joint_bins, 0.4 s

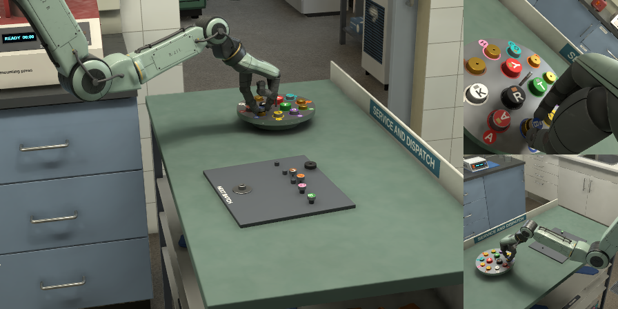R joints -16 16 88 -9 -66 15, 684 166 952, 5 1 -100, 100 5 5, 4, tips 20 40 148, 21 72 149, 8 54 77, -13 51 68. Torso joints 788. Base. Camera 75 -1654 1640, 25 88 -39, 96 -29 -3

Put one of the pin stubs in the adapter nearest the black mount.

128 128 128 128 129 128 0 128 128 128 128 128 128 128 128 128 128 129 127 128 128 128 128
